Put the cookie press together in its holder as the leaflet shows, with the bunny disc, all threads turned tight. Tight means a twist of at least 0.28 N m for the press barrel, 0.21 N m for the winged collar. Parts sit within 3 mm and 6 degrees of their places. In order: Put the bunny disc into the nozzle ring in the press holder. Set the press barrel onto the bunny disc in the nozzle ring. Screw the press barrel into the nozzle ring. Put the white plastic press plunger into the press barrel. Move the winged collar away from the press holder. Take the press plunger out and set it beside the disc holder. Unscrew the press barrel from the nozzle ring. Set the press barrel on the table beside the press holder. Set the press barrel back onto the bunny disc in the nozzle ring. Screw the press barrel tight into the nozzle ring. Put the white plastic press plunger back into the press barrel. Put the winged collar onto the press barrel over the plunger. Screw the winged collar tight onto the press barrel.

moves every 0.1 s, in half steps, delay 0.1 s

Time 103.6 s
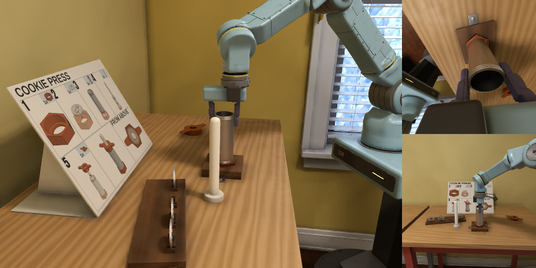C519 R522567461501600499406501533050e587488501

R486500482502612501500
R484500485502610501500
R481498488502610501500
R479498491502612501500
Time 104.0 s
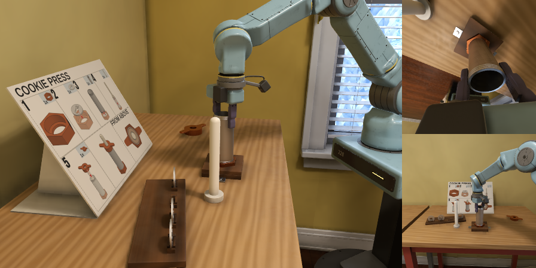C519 R519568458500600499452501588050e587490495

R477498497503612500500
R476500502503608500500
R478500506502610501500
R480500510502610501500
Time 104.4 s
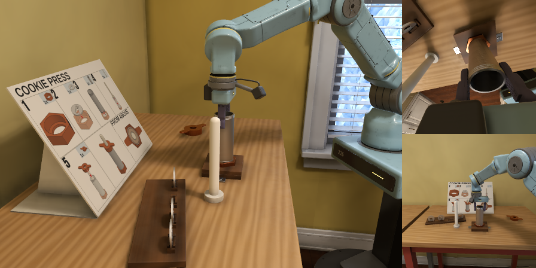C519 R514568458501600500533500594050e587495488

R483498515502612501500
R485498519500610500500
R490498520499610502500
R494498521500610500500
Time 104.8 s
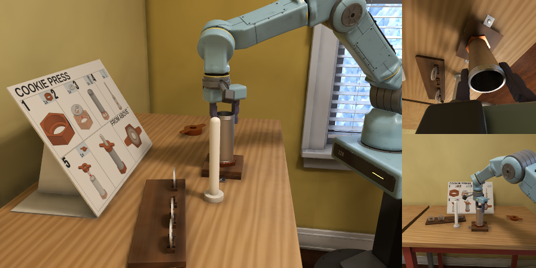C519 R510568461500600500592500538050e587498483

R499498522500612500500
R503500522499610502500
R509498522499610502500
R513498520500610500500
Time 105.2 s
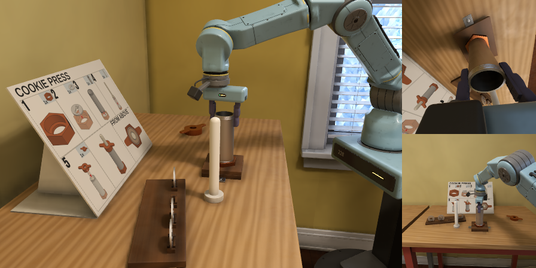C519 R510568466500600500590500456050e589499479

R516498515500610500500
R519498512500610503500
R521498509499604502500
R518498503499588502500
